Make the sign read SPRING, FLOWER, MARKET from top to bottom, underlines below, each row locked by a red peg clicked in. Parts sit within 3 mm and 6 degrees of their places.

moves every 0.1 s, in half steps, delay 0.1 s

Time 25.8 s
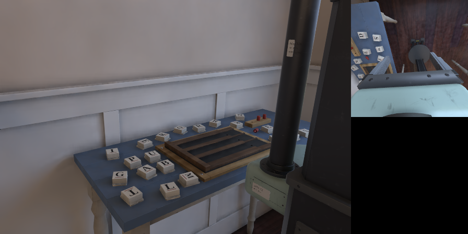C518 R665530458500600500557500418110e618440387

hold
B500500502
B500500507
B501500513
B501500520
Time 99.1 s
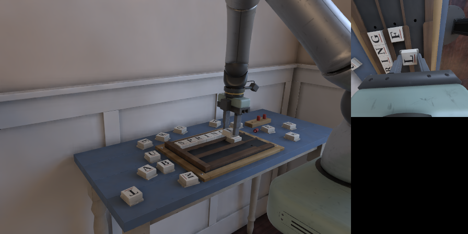C518 R552583468500600499553500415039e542462400

R573516590502494500500
R562520576502494500500
R540528550
R520534526500498498500
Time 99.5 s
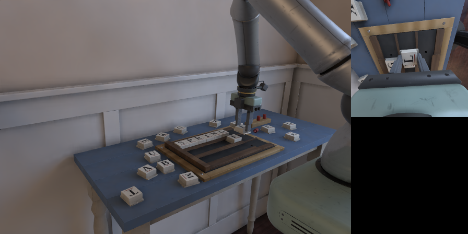C518 R567587486500600500557500418039e545468420

R505532509
R500528502
R500522498
R500514498
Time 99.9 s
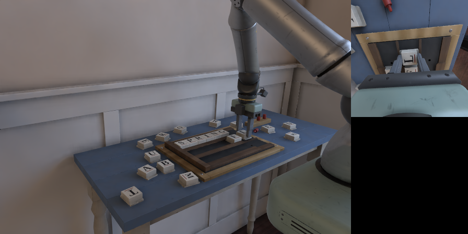C518 R568594488501600500557499418039e544473427

hold
hold
R489502492e490502490
R475502481e485500479
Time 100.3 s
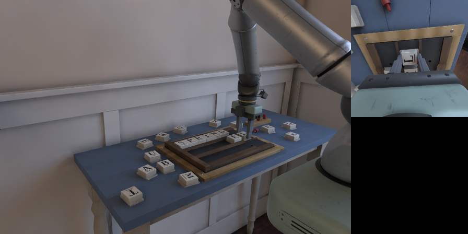C518 R568595488500600500557500418039e544474427

R459502470500500500500e481496468
R451502465e480494464
R457502470e484496467
R468502476500500500515e488498476
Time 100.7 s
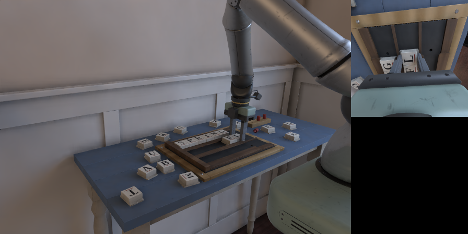C518 R559595482500600500557500418039e540473421

R482502487
hold
hold
hold
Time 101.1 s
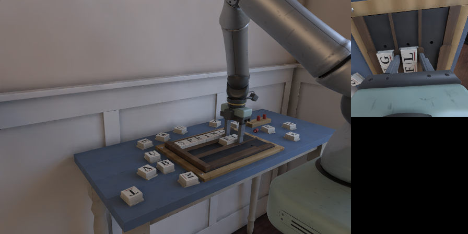C518 R556596479500600500557500418054e539472418

hold
R500486500
R498472502500498500500
R488468508502486498500
R474472520505470493500
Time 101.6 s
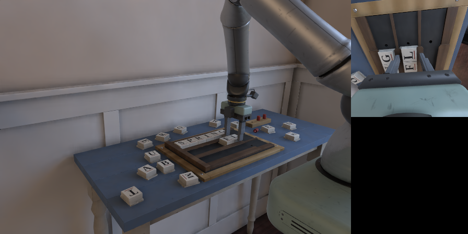C518 R556592479500600500558500419054e540471416

R455478535510446490500
R437484548516424489500
R427490556522414490500e490506490
R422492559524410490500e498502500
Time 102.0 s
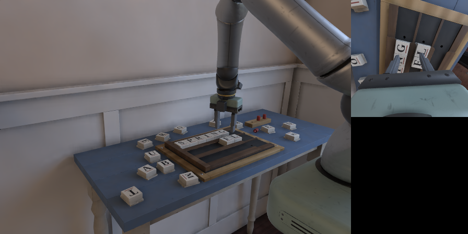C518 R546587487505599509585500447054e538470413

R419496559525408494500e517492517
R417496558526408501500e536486539
R413500556525408506500
R413506554523410508500
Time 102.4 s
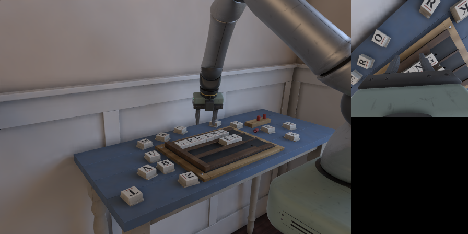C518 R529586499496596529599500514054e541469416

R418506552520414512500
R423506543518420515500
R443502533512440514500
R464502522506462511500
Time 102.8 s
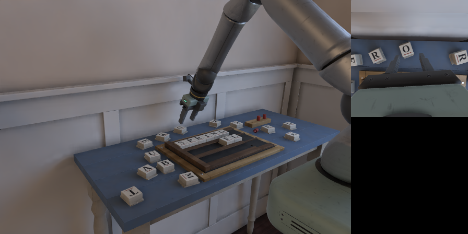C518 R510588510468589532570500571054e559469437

R480502509503480507500
hold
hold
hold
